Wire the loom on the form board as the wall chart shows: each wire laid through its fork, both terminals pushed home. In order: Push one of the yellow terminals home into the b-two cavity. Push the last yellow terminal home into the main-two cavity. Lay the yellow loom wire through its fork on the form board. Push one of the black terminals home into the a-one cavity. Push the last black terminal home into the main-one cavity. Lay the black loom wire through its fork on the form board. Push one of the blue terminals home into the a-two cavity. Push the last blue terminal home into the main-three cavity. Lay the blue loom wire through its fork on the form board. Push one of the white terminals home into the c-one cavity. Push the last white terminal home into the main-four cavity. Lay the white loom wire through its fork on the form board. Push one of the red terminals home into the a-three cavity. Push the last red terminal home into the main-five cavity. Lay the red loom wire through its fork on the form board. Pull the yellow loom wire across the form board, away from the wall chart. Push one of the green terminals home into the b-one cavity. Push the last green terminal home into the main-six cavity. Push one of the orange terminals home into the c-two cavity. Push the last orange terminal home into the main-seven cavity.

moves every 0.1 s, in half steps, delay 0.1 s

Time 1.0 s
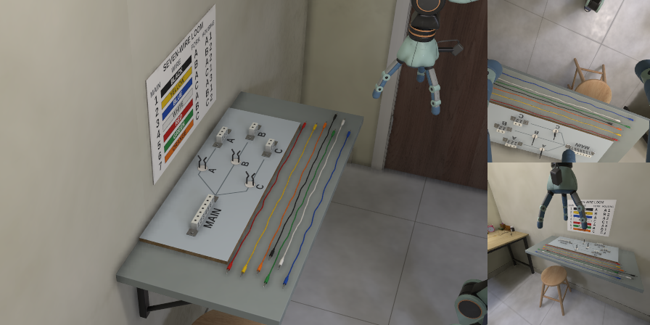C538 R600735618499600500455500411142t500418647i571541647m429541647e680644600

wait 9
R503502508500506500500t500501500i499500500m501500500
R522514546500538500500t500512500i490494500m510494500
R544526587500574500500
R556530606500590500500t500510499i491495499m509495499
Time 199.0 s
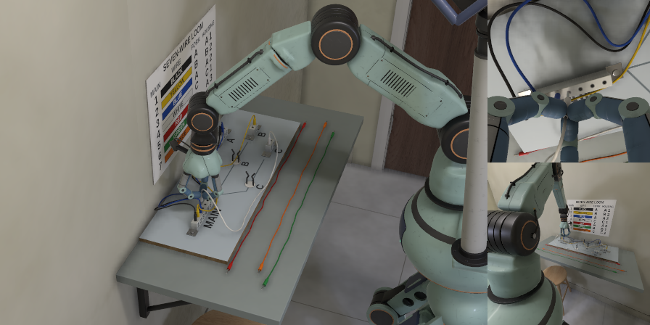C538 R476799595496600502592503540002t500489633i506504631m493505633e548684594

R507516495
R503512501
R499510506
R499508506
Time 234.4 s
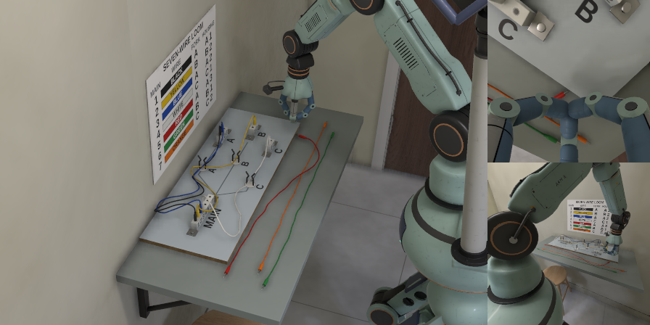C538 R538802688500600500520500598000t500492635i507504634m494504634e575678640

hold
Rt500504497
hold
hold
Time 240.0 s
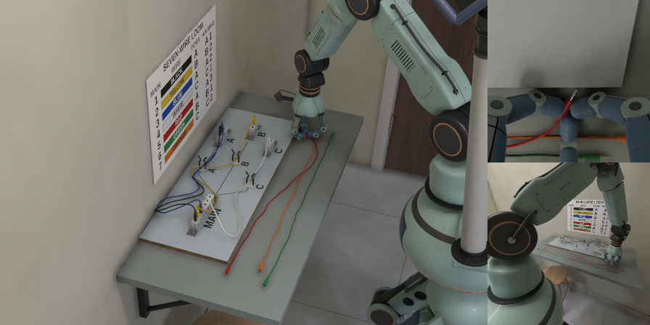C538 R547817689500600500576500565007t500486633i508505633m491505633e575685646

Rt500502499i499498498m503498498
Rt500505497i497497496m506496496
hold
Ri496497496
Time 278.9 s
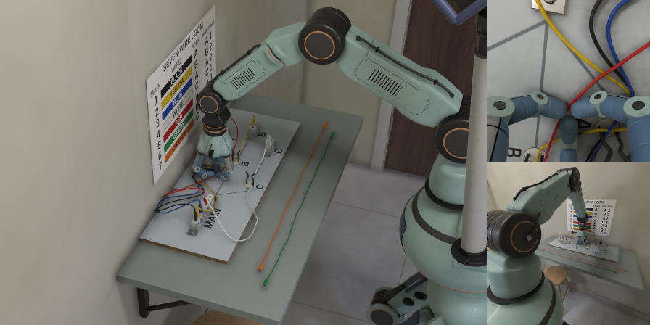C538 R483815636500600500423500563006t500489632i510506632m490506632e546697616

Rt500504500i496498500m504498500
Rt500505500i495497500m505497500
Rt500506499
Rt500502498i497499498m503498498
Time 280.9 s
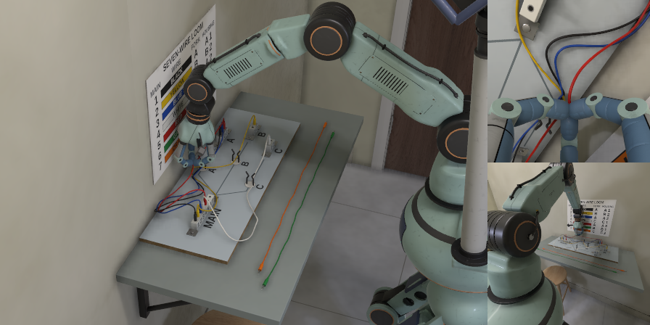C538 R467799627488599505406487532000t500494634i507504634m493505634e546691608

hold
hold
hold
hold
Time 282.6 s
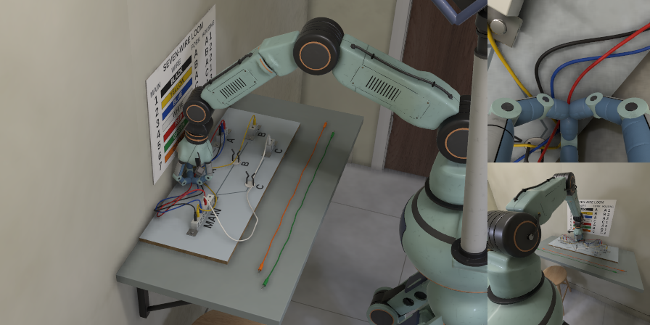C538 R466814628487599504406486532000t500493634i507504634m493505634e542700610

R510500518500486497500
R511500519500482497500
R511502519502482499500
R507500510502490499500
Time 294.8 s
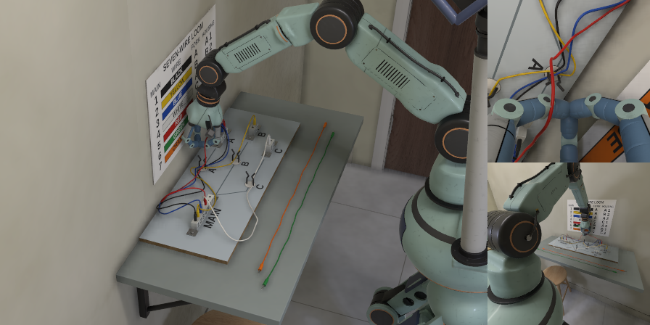C538 R470795643480598507407479531000t500494635i506504636m493505635e551687615

R489516466
R489516466
R487516468
R490510475
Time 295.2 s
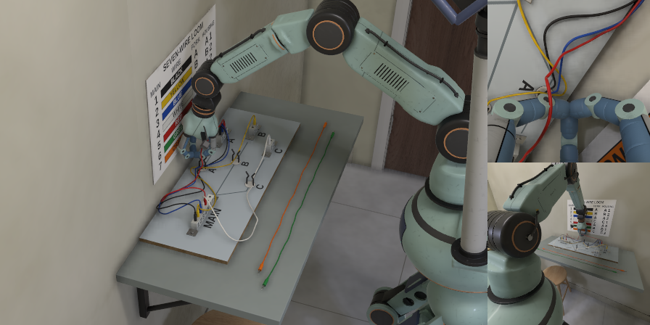C538 R468798636481598507407479532000t500494635i506504636m493505635e549688612

R495504489
hold
hold
hold
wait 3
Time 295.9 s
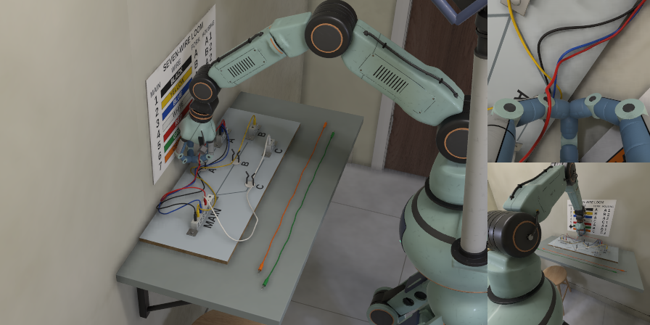C538 R467799633480598507407479532000t500494635i506504636m493505635e548689610

hold
hold
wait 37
R493504490504500509500
R485508479505500518500
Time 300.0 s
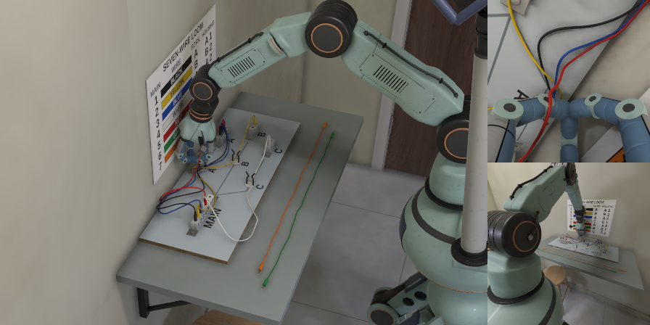C538 R466799633479598507408478532000t500494635i506504636m493505635e548689610

R484510474505500518500
R486514476506500515500
R487518475504500509500
R489520474502502506500
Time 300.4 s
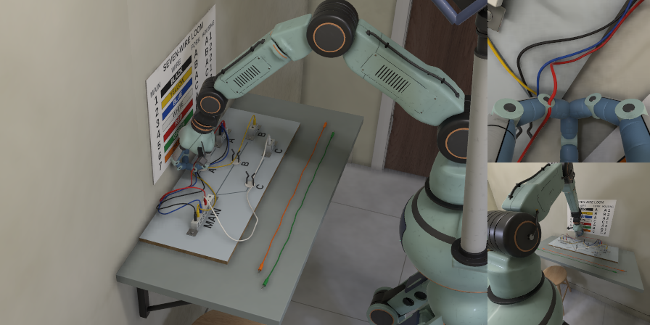C538 R463802628467594511411466530000t500494635i506504636m493505635e548687607

R491520477
R492520479500500500500
R495512486
hold
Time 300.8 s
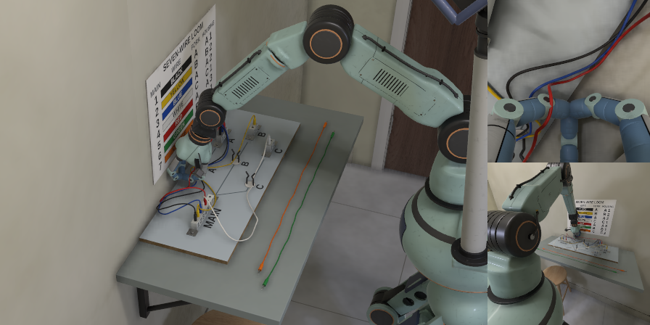C538 R461806623466593511412464531000t500494635i506504636m493505635e546690605

hold
hold
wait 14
R498510501
R498520501
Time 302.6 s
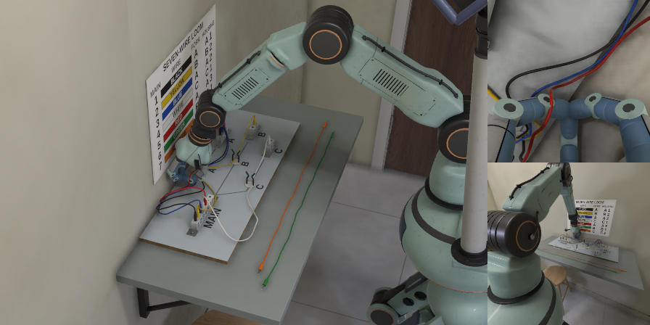C538 R461806623466593511412464531000t500494635i506504636m493505635e546690605

R500524500
R501520502
R502514506
R504508512
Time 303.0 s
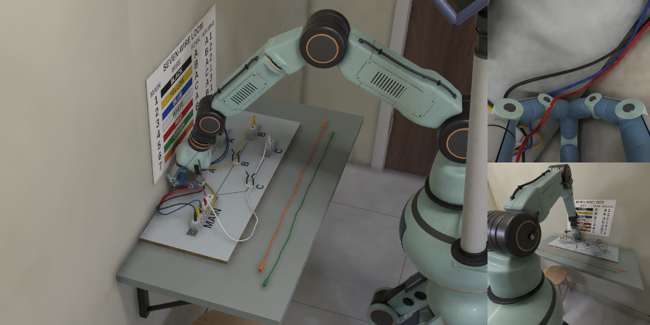C538 R461811623466593511412464531000t500494635i506504636m493505635e544693605

R505504514
R505502514
R503500508
hold
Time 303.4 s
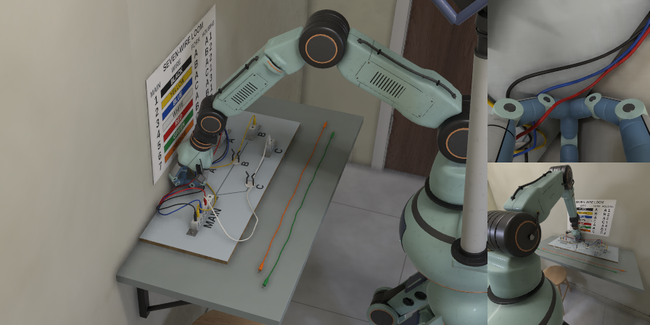C538 R462812626466593511412464531000t500494635i506504636m493505635e544694607

hold
hold
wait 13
R504498499499500496500
R506494498496500491500t500499498i500499497m501499497
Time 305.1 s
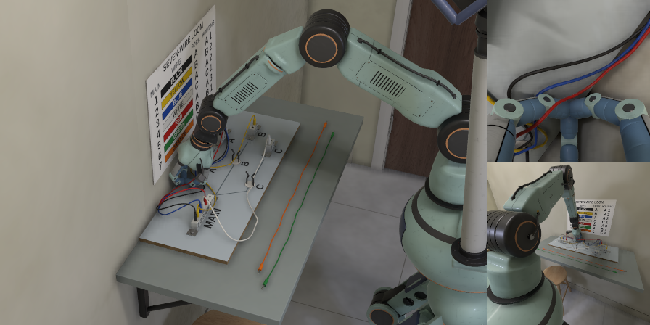C538 R462812626467594511412465531000t500494635i506504636m493505635e544694607

R506492498495500489500t500485500i512506499m488506500
R509494499496500488500t500478500i522512500m479512500
R509494499496500488500t500476501i521512501m480512501
R508494497496500488500t500485500
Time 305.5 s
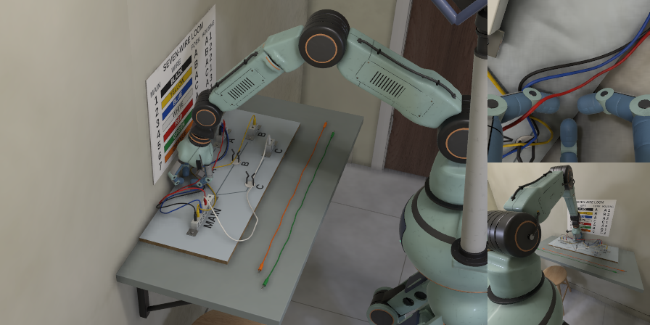C538 R464810626475596509409473531031t500477635i520512635m480512635e544694607

R506494498496500491500m494503500
R506496498496500491500
R506496498496500491500
R508496497497500492500
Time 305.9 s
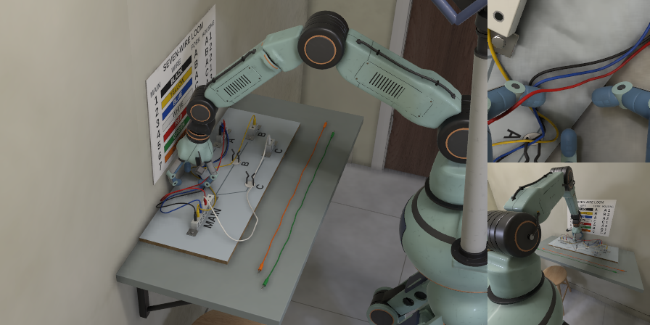C538 R466809625482598506407481532052t500466635i529517635m471517635e544695607

R507496500497500492500
R507496500497500492500
R507498500497500492500
R506496498497500492500
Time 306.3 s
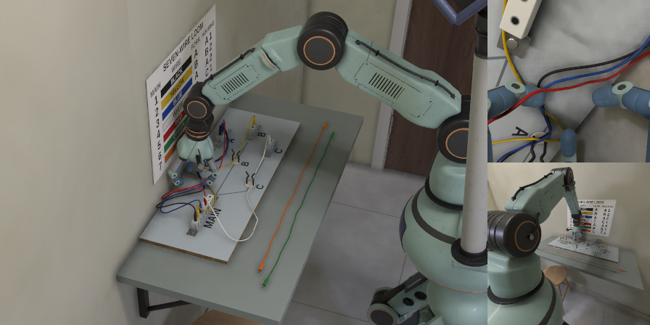C538 R467808625488599504406487532052t500466635i529517635m471517635e544695608

R508496497497500492500
R507496500497500492500
R506498501498500494500
R504500499499500496500
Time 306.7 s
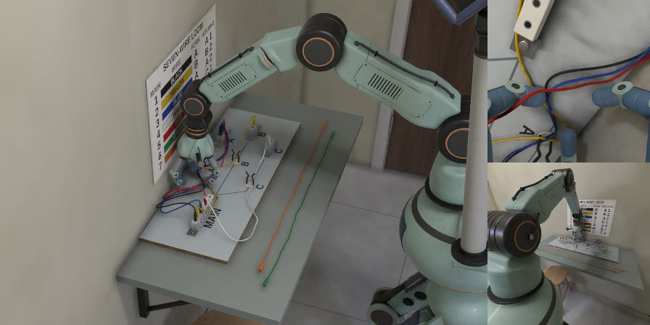C538 R469808625493600502406493533052t500466635i529517635m471517635e543696608

R502500499
hold
hold
R502498499498500497500t500495507i508504510m493504510
R504498499498500494500t500482512i512507510m484509512
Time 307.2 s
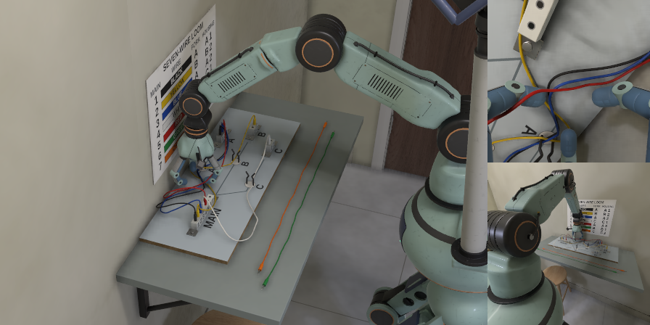C538 R469808624495600502406495533052t500466635i529517635m471517635e543697608

R507498500498500494500i514508509
R506500498498500494500t500490504m492505503
R506500498497500492500
R504500499497500492500
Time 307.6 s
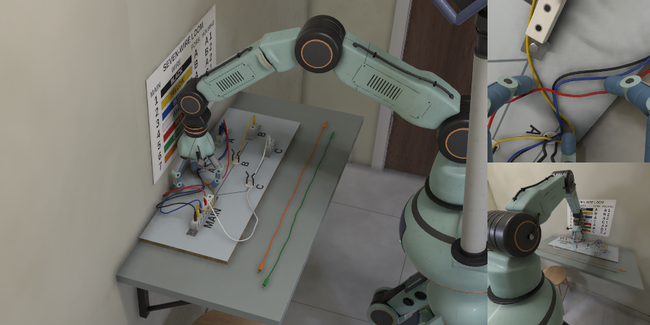C538 R471807624499600500406499533086t500449647i544525647m456525647e543698608

R506500501498500494500t500498500
R506498498498500494500
R504498499498500494500t500499500
R503500498
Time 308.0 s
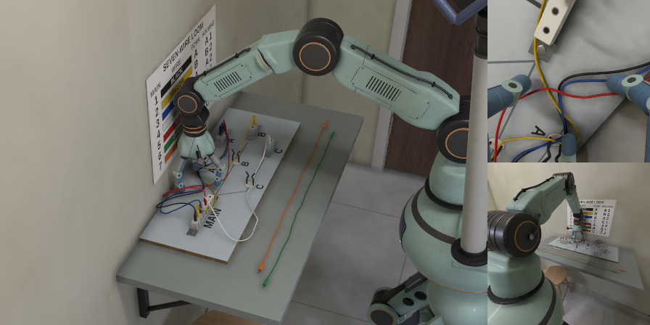C538 R472807624504600498406505533088t500448647i545526647m455526647e542700609

R502500499499500498500
hold
hold
hold
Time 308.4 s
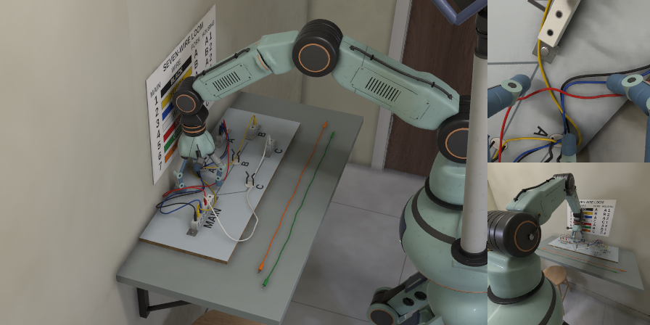C538 R473807624506600498406507533088t500448647i545526647m455526647e542701609

hold
R502492499t500511497i490494496m510494496
R503482500t500512496
R504478499t500512494i490494493m510494493
R504480499t500511492i488493489m512493489
R504482499t500513490i490494490m510494490
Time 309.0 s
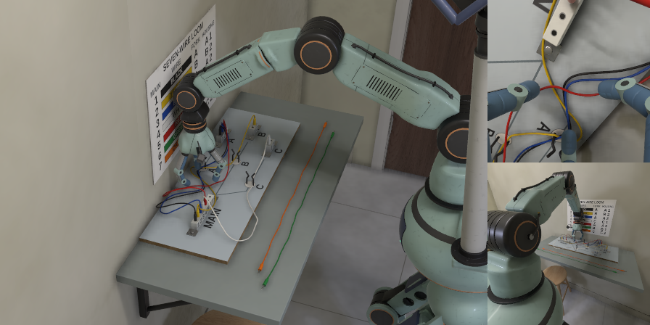C538 R473804624506600498406507533065t500460642i535520642m465520642e543698609

R506484501500498500500i491495494m509495494
R511488505500496500500i492495498m508495498
R515494507501494502500i490494499m509494499
R517498510501492502500t500502500i495497500m504497500
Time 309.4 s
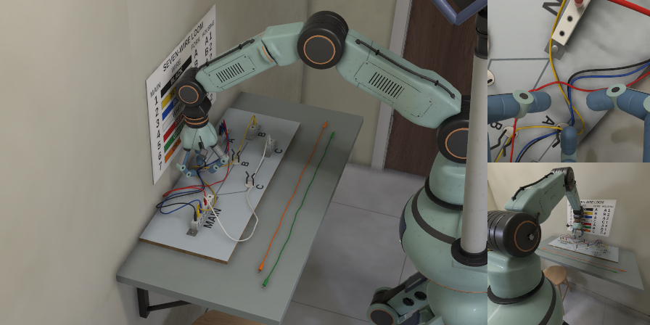C538 R475800624506600498405507531037t500473633i523513633m477513633e544695609

R518500512500492503500t500505500i496498500m504498500
R521502512500492503500t500506500i498499500
R521502512501492502500t500505500
R519500513501492502500t500504500
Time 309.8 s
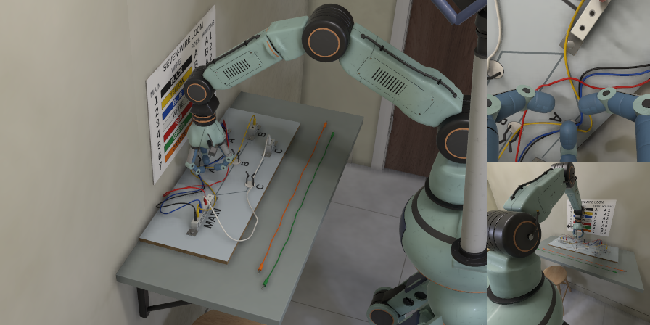C538 R479801627504600498403504525025t500477633i517510633m483510633e547691610

R521502512501492502500t500500499i498499499m502499499
R521500512501492502500t500503498i494497497m506497497
R521500512500492503500t500501499i498499499m501499499
R520502511500492503500t500504499i497498498m503498498
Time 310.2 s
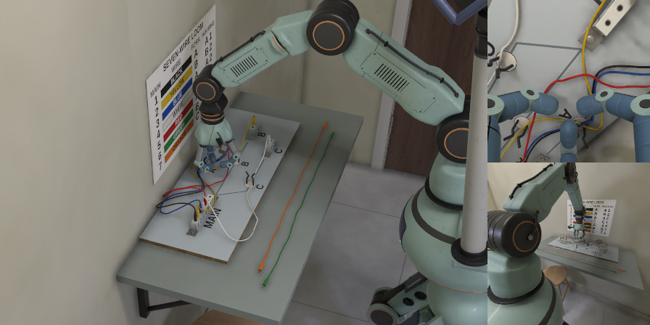C538 R483801629503600499402503519019t500480632i514508632m486508632e549688611

R518502512501492502500t500501502i503502502m497501502
R518502512501494502500
R517506510501494502500t500499501
R513514508501494502500
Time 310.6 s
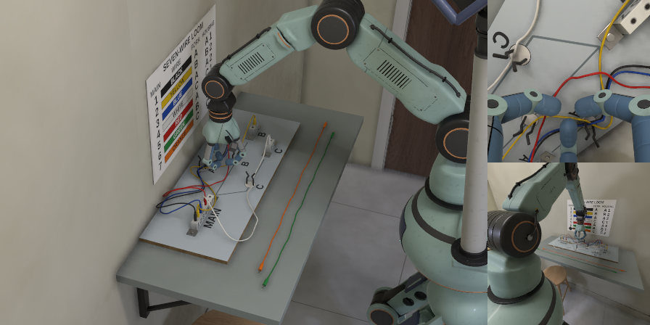C538 R487801632501600500401501514018t500483633i514508632m485508632e552685612

R509522506
R505532504500498500500
R501536502
R500536500
